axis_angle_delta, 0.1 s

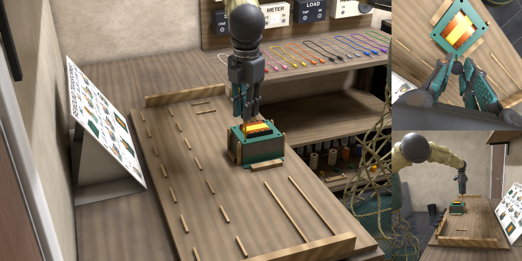R 755 -78 194, 0 0 -100, -24 97 0, 21. Camera 1353 738 728, -41 -76 -51, -86 50 -5

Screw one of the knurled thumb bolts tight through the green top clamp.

position: 0.0 0.0 -0.8; rotation: 0.56 -0.79 0.26 0.1; gripper: 1.2
